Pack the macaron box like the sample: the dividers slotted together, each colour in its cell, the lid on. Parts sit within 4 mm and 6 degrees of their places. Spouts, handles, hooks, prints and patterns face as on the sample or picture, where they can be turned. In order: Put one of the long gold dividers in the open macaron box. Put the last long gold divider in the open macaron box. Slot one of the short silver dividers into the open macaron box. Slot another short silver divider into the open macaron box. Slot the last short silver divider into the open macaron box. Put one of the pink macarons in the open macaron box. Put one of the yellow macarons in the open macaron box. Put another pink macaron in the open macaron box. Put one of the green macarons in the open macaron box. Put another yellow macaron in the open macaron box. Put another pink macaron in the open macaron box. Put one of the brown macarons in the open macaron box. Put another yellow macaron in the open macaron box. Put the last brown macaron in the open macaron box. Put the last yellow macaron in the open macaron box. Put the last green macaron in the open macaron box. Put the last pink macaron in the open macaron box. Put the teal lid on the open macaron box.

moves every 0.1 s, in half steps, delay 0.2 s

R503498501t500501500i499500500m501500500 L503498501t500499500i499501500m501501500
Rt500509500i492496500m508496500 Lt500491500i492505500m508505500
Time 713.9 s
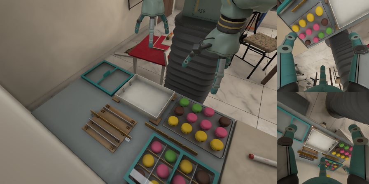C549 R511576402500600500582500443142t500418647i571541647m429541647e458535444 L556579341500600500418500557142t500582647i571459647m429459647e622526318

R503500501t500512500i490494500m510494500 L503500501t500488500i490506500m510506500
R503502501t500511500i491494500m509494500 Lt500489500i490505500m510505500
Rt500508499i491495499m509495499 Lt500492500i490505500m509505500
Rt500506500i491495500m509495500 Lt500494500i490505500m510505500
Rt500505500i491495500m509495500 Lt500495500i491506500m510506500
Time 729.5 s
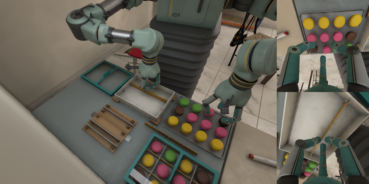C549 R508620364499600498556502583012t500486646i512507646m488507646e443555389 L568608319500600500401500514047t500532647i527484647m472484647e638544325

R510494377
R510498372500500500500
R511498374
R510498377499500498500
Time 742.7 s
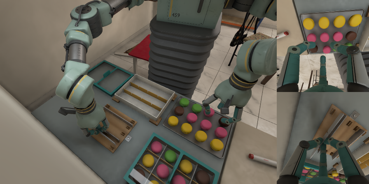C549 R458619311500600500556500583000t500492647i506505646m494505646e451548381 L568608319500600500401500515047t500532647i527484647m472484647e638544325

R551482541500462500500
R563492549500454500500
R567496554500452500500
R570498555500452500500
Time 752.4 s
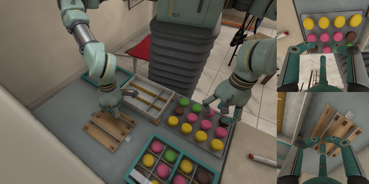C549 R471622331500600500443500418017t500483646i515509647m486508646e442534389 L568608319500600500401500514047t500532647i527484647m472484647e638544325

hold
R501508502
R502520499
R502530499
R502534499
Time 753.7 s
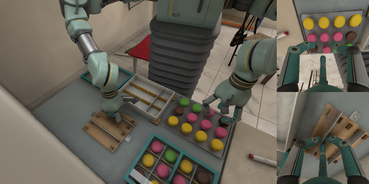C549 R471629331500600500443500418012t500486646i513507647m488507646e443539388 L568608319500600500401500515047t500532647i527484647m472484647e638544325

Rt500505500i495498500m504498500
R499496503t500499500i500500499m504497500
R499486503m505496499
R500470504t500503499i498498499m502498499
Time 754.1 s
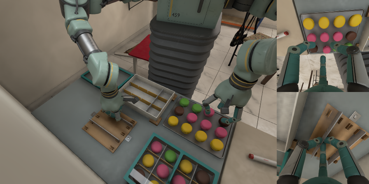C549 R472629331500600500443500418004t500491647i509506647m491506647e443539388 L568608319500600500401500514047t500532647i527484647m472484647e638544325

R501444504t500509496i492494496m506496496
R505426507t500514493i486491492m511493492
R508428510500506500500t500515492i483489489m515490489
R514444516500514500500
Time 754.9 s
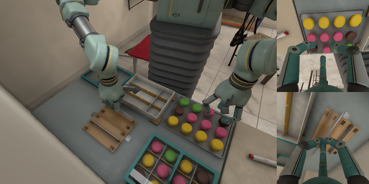C549 R473615332500600500438500422000t500491647i506504646m494504646e441530390 L568608319500600500401500515047t500532647i527484647m472484647e638544325

R537498537500548500500
R538498539502548499500
R538498539502548499500
R536498540500548500500
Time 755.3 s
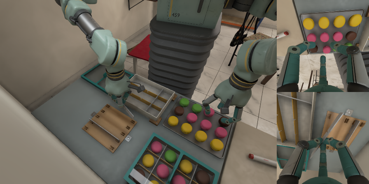C549 R480614339500600500417500444000t500492647i506504646m494504646e440529391 L568608319500600500401500514047t500532647i527484647m472484647e638544325

R536498540500548500500
R536498540500548500500
R537498537499548498500
R537498537499548498500
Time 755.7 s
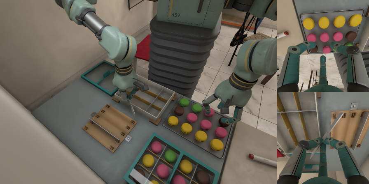C549 R486615345500600500405500469000t500492647i506504646m494504646e439530392 L568608319500600500401500514047t500532647i527484647m472484647e638544325

R536498538500548500500i485489490m513490491
R536498540500548500500
R536498540500548500500
R538498539500548500500
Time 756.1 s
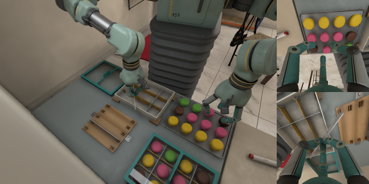C549 R492615351500600500400500497000t500491647i506504646m494504646e439532392 L568608319500600500401500514047t500532647i527484647m472484647e638544325

R537498537500550500500
R537498535500548500500
R529504532502540499500
R522508524500530500500
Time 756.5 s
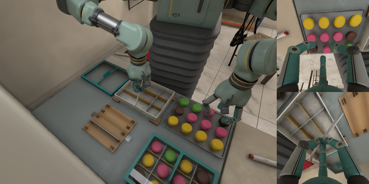C549 R497615356500600500402500521000t500491647i506504646m494504646e440534391 L568608319500600500401500514047t500532647i527484647m472484647e638544325

R513518517500518500500
R508522510
R502520506
R501514502
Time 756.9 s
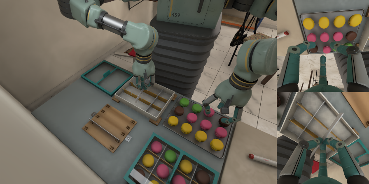C549 R502617361500600500409500541000t500491647i506504646m494504646e441538389 L568608319500600500401500514047t500532647i527484647m472484647e638544325

R499506503
hold
hold
hold
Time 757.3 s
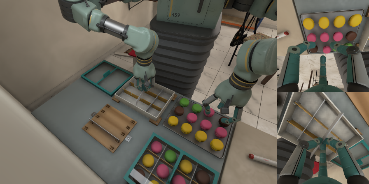C549 R502619361500600500409500542000t500491647i506504646m494504646e441540389 L568608319500600500401500514047t500532647i527484647m472484647e638544325

Ri486488489m513490491
hold
hold
R501502502496500495500
R501504502495498491500
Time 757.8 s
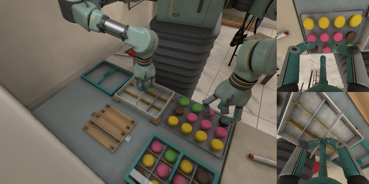C549 R502619361500600500409500542000t500491647i506504646m494504646e441540389 L568608319500600500401500515047t500532647i527484647m472484647e638544325

R501510504495498491500
R501510502
R499510503497508499500
R501506502498518501500
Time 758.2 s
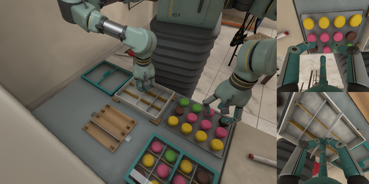C549 R502620361503600498409504541000t500491647i506504646m494504646e440541391 L568608319500600500401500514047t500532647i527484647m472484647e638544325

R501502504500526500500t499514492m512491491
R501498504500526500500
R499498503500520500500
R499498503
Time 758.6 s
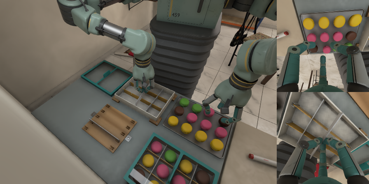C549 R502622361504600497412505548000t500491647i506504646m494504646e439543391 L568608319500600500401500514047t500532647i527484647m472484647e638544325

R501502502
R501504502500502500500
R501508502
R500512504
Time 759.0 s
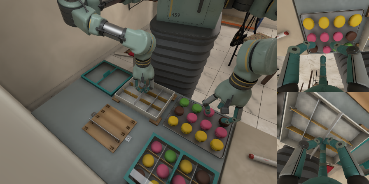C549 R502622361503600496417505556000t500491647i506504646m494504646e439544392 L568608319500600500401500514047t500532647i527484647m472484647e638544325

R500518504
R499522503t499515492i486488488m511490492
R501524502
R501526502
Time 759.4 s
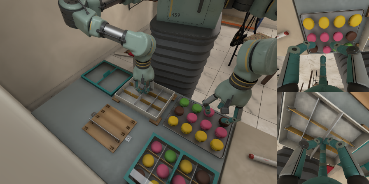C549 R502624361503600497417504556000t500491647i506504646m494504646e439546391 L568608319500600500401500514047t500532647i527484647m472484647e638544325

R499524503
R499518503
R499510503
hold
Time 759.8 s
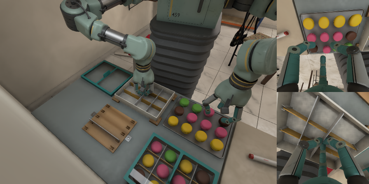C549 R503629361503600497417505556000t500491647i505504645m494504646e440549391 L568608319500600500401500514047t500532647i527484647m472484647e638544325

hold
Rt499515492i486488489m511491492
Rt499515492
Rt499511494i489491492m508493494
Rt500504498i496497497m503498498
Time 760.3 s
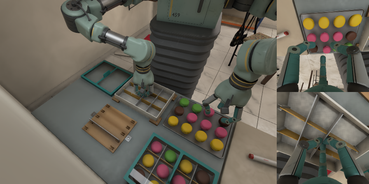C549 R502630361503600497417505556000t500491647i505504645m494504646e440550391 L568608319500600500401500515047t500532647i527484647m472484647e638544325

Rt500499500i501500500m499500500
Rt500498500i502501500m498501500
Rt500497500i503501500m497501500
Rt500496500i503502500m496502500
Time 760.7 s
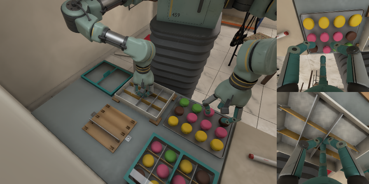C549 R502630361503600497417505556002t500489647i507505646m493505646e440550391 L568608319500600500401500515047t500532647i527484647m472484647e638544325

Ri503502500
Ri502501500
R501496502m498501500
R501484502i502500500m498501500
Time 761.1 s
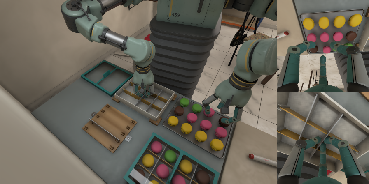C549 R502630361503600497417505556010t500485647i510507646m490506646e440550391 L568608319500600500401500514047t500532647i527484647m472484647e638544325

R499470503i501500500m498501500
R496446500
R492434495500498500500i501500501m499500501
R485440489500488500500
R480458480500476500500t500498500i503501501m498501501
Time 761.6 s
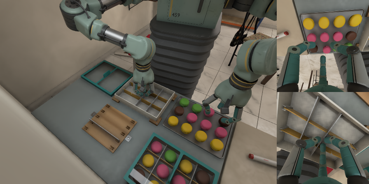C549 R502626361503600496417505556012t500485647i511507646m488507646e439547391 L568608319500600500401500515047t500532647i527484647m472484647e638544325

R469478469501464502500t500498499
R459488460499456503500i502501500
R453494454499452503500
R451496454499452503500
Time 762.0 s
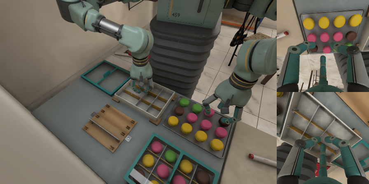C549 R499618358503600497412504547015t500484647i513507647m486508647e438540392 L568608319500600500401500514047t500532647i527484647m472484647e638544325

R451498454501452502500
R453498454501450502500
R452498452500450500500
R452498452499450503500
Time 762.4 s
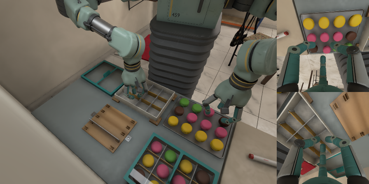C549 R490618348503600498401503517017t500483646i514508646m486508647e438536393 L568608319500600500401500515047t500532647i527484647m472484647e638544325

R450496452498450501500
R452498452499450503500
R450498452499450503500
R452498452499450503500
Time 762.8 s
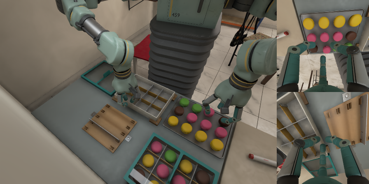C549 R483618341503600499400502491017t500483646i514508646m486508647e439535392 L568608319500600500401500515047t500532647i527484647m472484647e638544325

R450496452499450503500
R453496454499450503500
R453496454499450503500
R453496454499450503500
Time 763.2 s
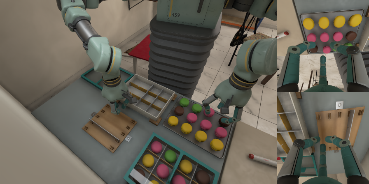C549 R475618332502600499407502463017t500483646i514508646m486508647e441534390 L568608319500600500401500515047t500532647i527484647m472484647e638544325

R453498454501450502500
R453498454501450502500
R454502457499452503500
R460504462499456503500
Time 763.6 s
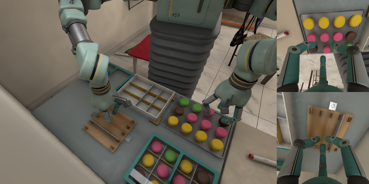C549 R466618322501600500424501435017t500483646i514508646m486508647e445535386 L568608319500600500401500514047t500532647i527484647m472484647e638544325

R471514473499468503500
R481520484500480500500
R492522495
R496516500
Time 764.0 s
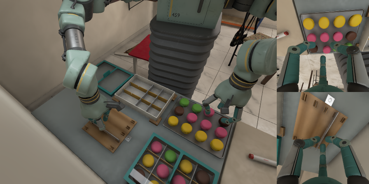C549 R459619316500600500441500419017t500483646i514508646m486508647e449538382 L568608319500600500401500515047t500532647i527484647m472484647e638544325

R499506503498500501500
hold
hold
hold
